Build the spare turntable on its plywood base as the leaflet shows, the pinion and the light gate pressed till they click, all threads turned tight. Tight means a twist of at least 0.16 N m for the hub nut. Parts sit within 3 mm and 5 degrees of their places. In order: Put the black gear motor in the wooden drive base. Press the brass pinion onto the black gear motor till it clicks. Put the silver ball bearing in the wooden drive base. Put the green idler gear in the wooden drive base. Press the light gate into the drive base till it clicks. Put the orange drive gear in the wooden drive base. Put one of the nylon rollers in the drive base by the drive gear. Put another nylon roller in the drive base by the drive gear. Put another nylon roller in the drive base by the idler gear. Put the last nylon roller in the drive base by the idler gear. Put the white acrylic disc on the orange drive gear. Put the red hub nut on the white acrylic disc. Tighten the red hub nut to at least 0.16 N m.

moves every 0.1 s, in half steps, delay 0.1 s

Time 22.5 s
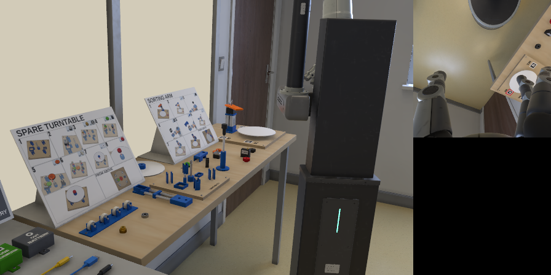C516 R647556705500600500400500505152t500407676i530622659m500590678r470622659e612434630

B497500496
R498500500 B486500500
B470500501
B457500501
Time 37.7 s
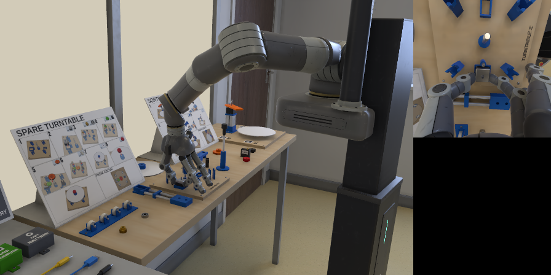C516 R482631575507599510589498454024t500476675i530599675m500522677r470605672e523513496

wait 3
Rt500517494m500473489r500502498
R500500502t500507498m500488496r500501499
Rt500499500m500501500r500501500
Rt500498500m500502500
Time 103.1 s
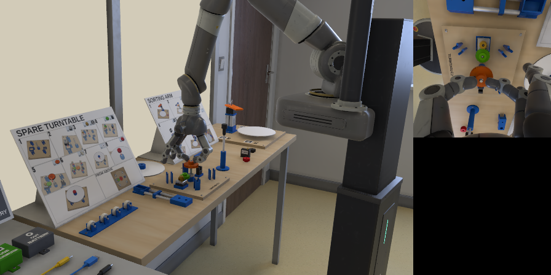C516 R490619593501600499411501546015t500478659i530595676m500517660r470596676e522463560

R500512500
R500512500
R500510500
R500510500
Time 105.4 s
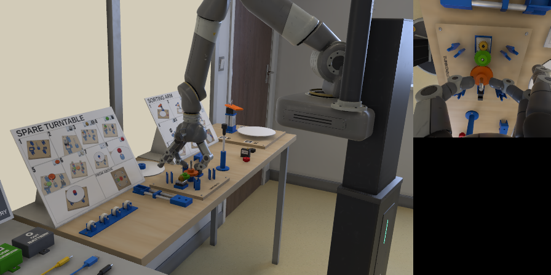C516 R490624593500600499411501546028t500473658i530614666m500524660r470614666e520466563

R500456500i500510492r500506495
R498450500498502500500t500505500i500506495m500496500r500511491
R495448491498512498500t500506500i500503497m500495500
R487452483500526498500m500495500
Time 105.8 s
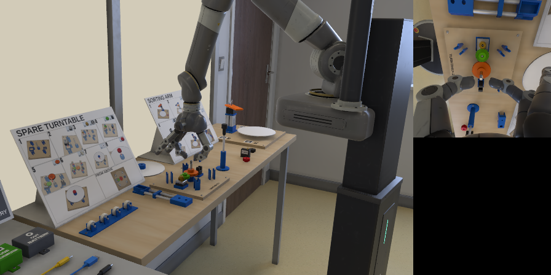C516 R490613592500600498413501550023t500476658i530624658m500522660r470621660e526459558

R475456464500542500500t500499500m500499500e514488433
R464462449500558500500t500501499i500498502m500497499r500500499e509498418
R453470438500570498500t500501500i500501500m500499500r500501499
R448480433500578498500t500501499i500500501m500497499r500500499
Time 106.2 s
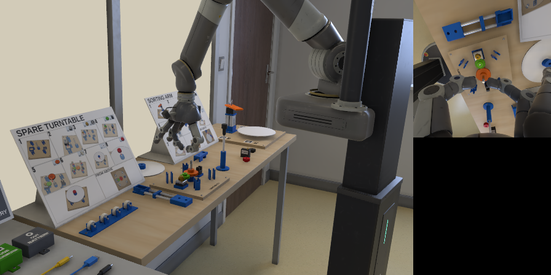C516 R483605582500600498441501581018t500477658i530624658m500519660r470623658e528458542

R446492431502584498500t500503499i500496503m500494498r500495504
R446500431502590500500t500501500i500500499m500499500r500501500
R446510433500592500500i500502498m500502501
R445516437500592500500
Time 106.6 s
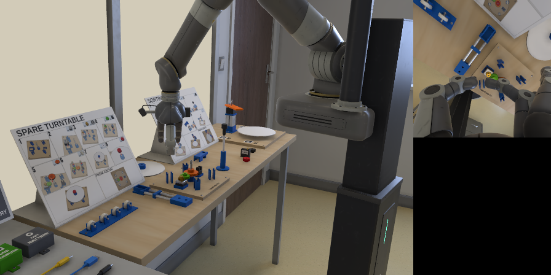C516 R472604568500600499497501600014t500479657i530622659m500516659r470623659e528464527

R447522439500592500500e493570419
R449524441500592502500
R451526441502590502500
R451526443500590500500
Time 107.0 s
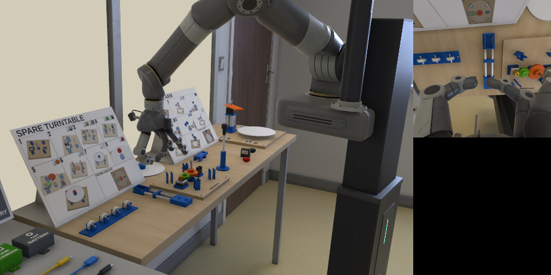C516 R459609553500600500569500572016t500479658i530625657m500518660r470624657e526484506

R451528441500588500500
R449530439500586502500
R455532444500584502500
R464536455500582502500e498578472
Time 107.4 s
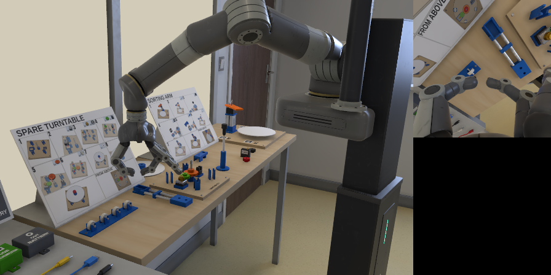C516 R449616540500600500599500513016t500479658i530625657m500518660r470624657e525501497

R473538467500576502500e498570480
R484538480500566502500e499554488
R491532491500552502500e501540492
R498522498498536502500e498530496
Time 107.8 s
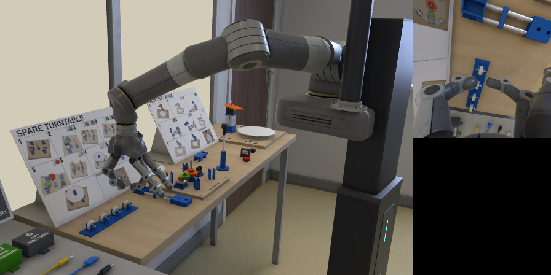C516 R445624534500600501593500462016t500479658i530625657m500518660r470624657e525514494

R500510500498520502500
hold
R500500500
R500500500500500500500
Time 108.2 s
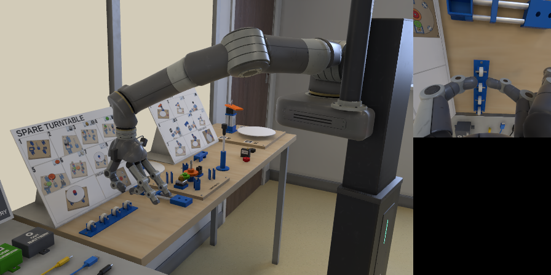C516 R445626534500600500589500454016t500479658i530625657m500518660r470624657e525516494

hold
hold
R500506500
R500516500
R500524500
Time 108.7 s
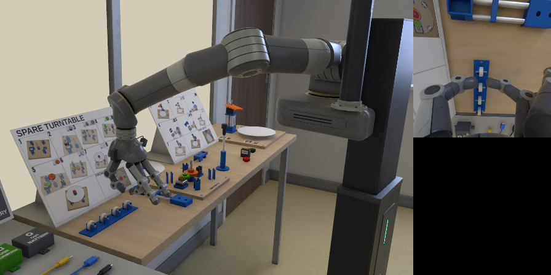C516 R444626534500600500589500454016t500479658i530625657m500518660r470624657e525516494

R502526500
R502524500
R500518498
R500514500
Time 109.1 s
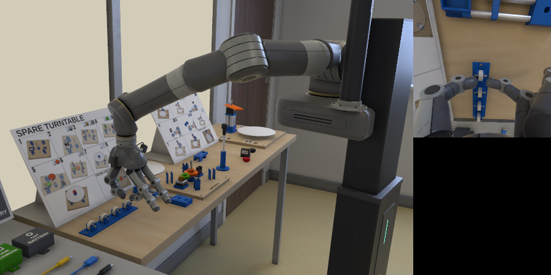C516 R445632534500600500589500454016t500479658i530625657m500518660r470624657e524520494

R500510502
hold
R502500500
Rt500504500m500496500
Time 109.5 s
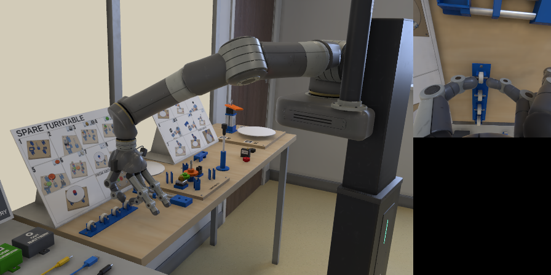C516 R444634534500600500589500454016t500479658i530625657m500518660r470624657e524521495

Rt500505500m500495500
Rt500505500
Rt500504500m500495500
Rt500503500m500495500
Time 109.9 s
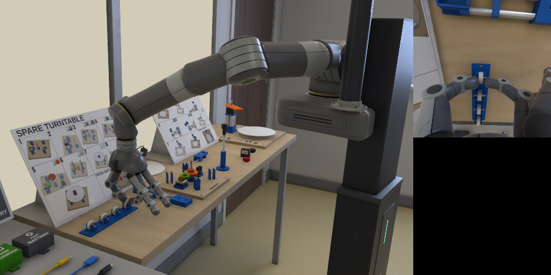C516 R445634534500600500589500454008t500483658i530625657m500514660r470624657e524521494

R500500500t500498500m500495500
Rm500495500
Rt500501499i500499501m500498499r500499501
Rt500504498i500495505m500497497r500495504
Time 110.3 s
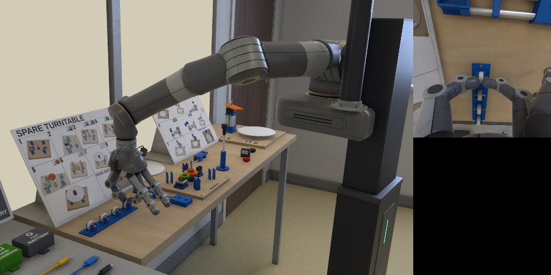C516 R445634534500600500589500454004t500482658i530625657m500510660r470624657e524521495

Ri500493506m500498498r500493506
Rt500505498i500493506m500497498r500492506
Ri500494505m500496498r500492506
Rt500505498i500492506m500495497r500492506
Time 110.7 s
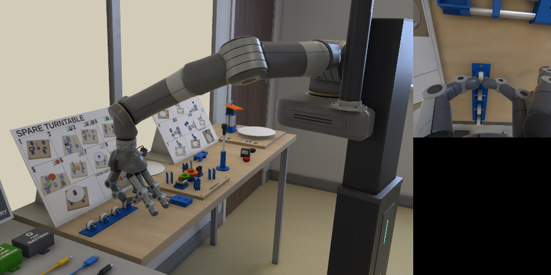C516 R445634534500600500589500454003t500484658i530618663m500510659r470617663e524521495

Ri500492505m500494497r500492505
Rt500505498i500494504m500493497r500492505
Ri500493505r500492505
R500496500i500492505r500492505
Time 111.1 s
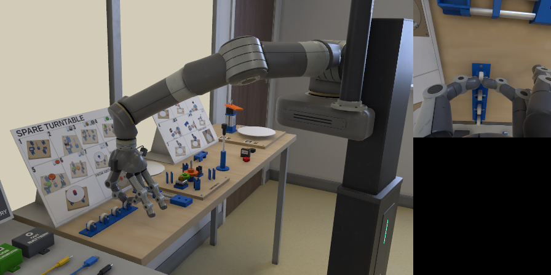C516 R445634534500600500589500454003t500484658i530610669m500510660r470607670e524521495

R500492500i500493504m500493496r500492505
R500484500i500498501r500493504
R500476500t500505497i500497501
R500470500
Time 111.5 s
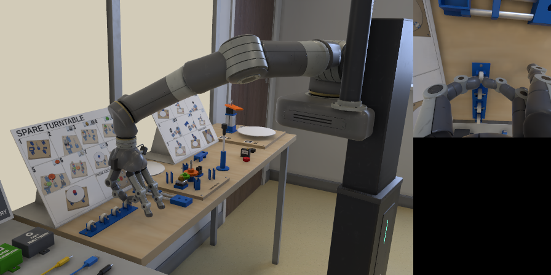C516 R445631534500600500589500454003t500484658i530603673m500510660r470598675e525519494

R502466502
R507464507500496500500i500496502r500499500
R517460514500490500500i500495502
R536462527500486498500
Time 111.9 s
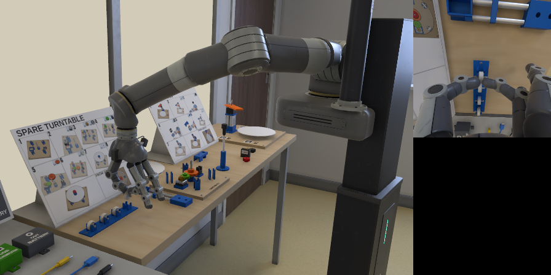C516 R445625535500600500589500455003t500484658i530599674m500510660r470597676e525514494

R554466543500482498500r500498500e515458493
R571476561500478500500
R584482574500476500500
R591486578500474500500
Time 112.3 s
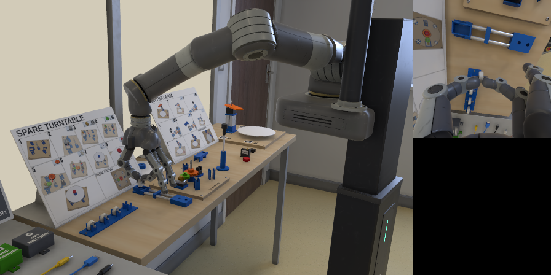C516 R456618544499600500595501468003t500484658i530595676m500510660r470594676e528504493

R593488581500474498500
R593488583502474498500e496452528
R593488585502472498500e493456534
R591490584500472500500e486458545
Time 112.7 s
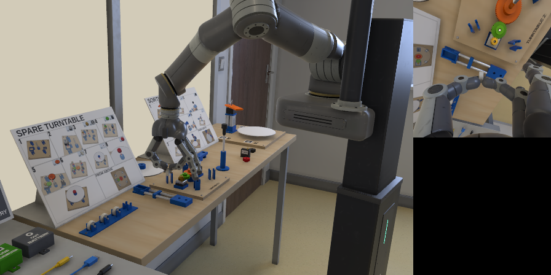C516 R476615562499600500599501488003t500484658i530595676m500510660r470594676e529491497

R589494588500472500500
R584498590500472498500
R581502587500474498500
R569508578500476500500
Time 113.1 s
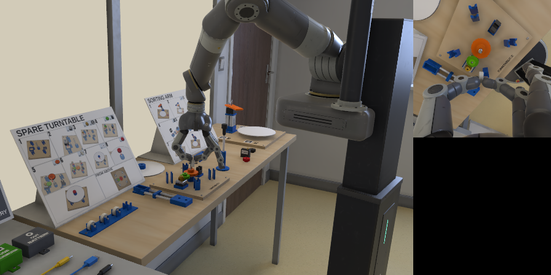C516 R498613584499600499599501512003t500484658i530595676m500510660r470594676e522481514

R556512567502478500500e471500560
R542518552502482498500
R529524535500486498500
R516524520500492500500
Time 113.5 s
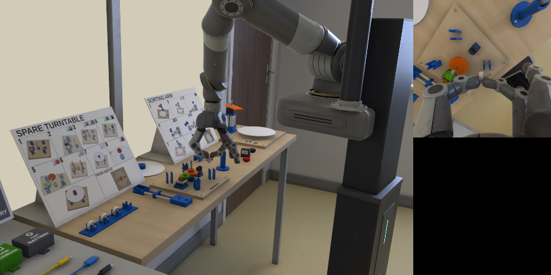C516 R509617597499600499596501528003t500484658i530595676m500510660r470594676e516481526

R505516509
R502508502
R500502500
hold
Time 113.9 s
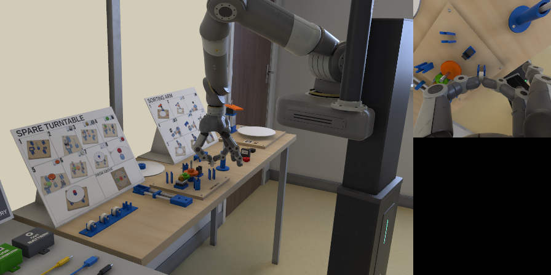C516 R510620599498600499595502530003t500484658i530595676m500510660r470594676e515483528

hold
hold
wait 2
R500502500500498500500
R500504500
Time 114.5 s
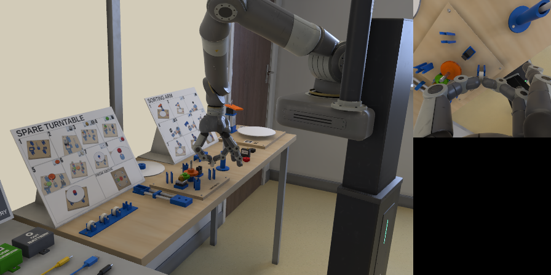C516 R510620599499600499596502530003t500484658i530595676m500510660r470594676e515483528

R500508500
R500510500
R502510500
R500510500
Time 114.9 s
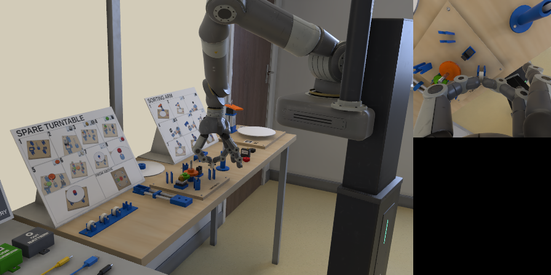C516 R510622599499600499595501531003t500484658i530595676m500510660r470594676e514485528

R500510500
R500512500
R500512500
R500510500
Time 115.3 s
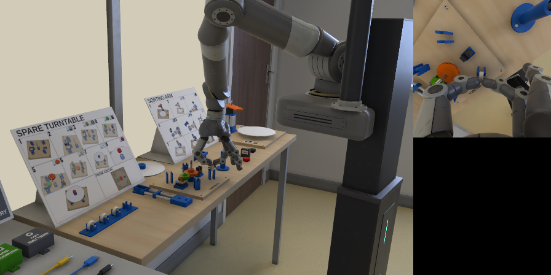C516 R510624599499600499595502530003t500484658i530595676m500510660r470594676e513486528

R500510500
R500510500
R500510500
hold
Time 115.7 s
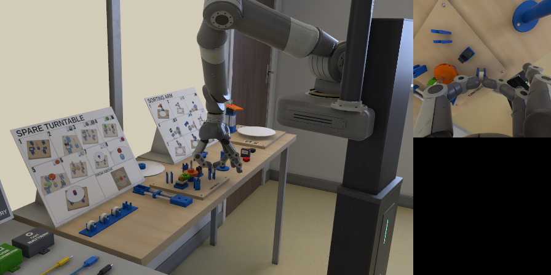C516 R511627599499600499595502530003t500484658i530595676m500510660r470594676e512489529

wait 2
Rt500502499m500497499
Rt500499500m500500501
R500500500t500498500m500502500
Rt500497500m500503500
Rt500495500m500505500
R500498500t500498500i500514493m500505500r500513494
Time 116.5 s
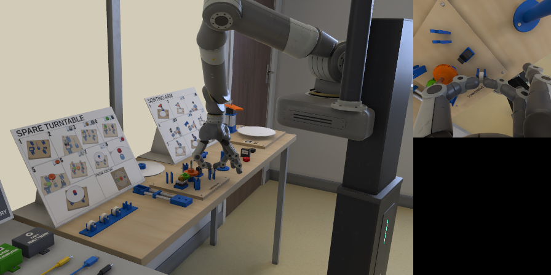C516 R510627599499600499595502530008t500481658i530595676m500513660r470594676e512489529

R500494500i500517491m500504500r500520489
R500490500i500517490
R500482500i500516489r500515490
R500474500t500499500i500513490m500502500r500511492
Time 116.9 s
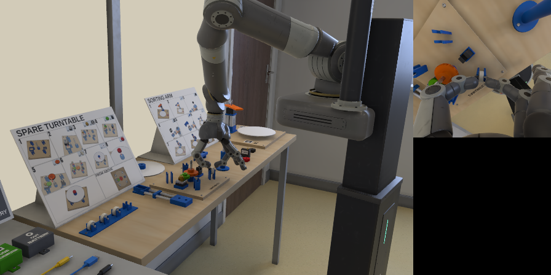C516 R510625599499600499595502530013t500480658i530615665m500516660r470614665e513486529

R496464496i500509492r500509493
R489460485500502500500r500506495e522474474
R473462465500506500500i500503497
R455468446500512498500i500503497
